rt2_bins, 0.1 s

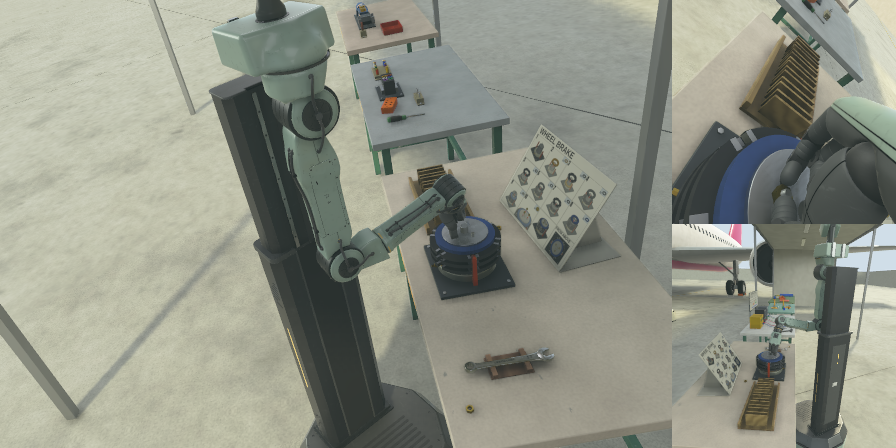R 43 415 143, 8 9 -99, -77 64 0, 4, tips 20 39 129, 24 70 131, 8 54 78, -13 51 70. Base. Camera 1032 -504 1156, -73 39 -56, 57 80 -19

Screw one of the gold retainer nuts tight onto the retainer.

0 128 128 128 127 128 123 254 128 128 128 128 128 128 128 128 128 128 128 128 128 128 128
